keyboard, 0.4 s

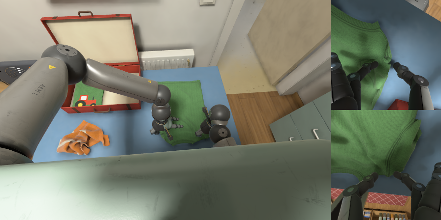R 208 750 228, 0 100 -2, 95 0 30, 34, tips 0 -27 145, 23 103 129, 0 25 147, -23 101 131. L -18 749 244, 0 100 -2, -92 -1 -40, 34, tips 0 27 145, 23 -103 129, 0 -25 147, -23 -100 131. Base. Head -5 64. Camera 795, 0 90 44, 100 0 0

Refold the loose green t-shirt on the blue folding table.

R> d7 r34 i2 q5 L> a7 r35 s4 i3 q5 ring 0 0 -1
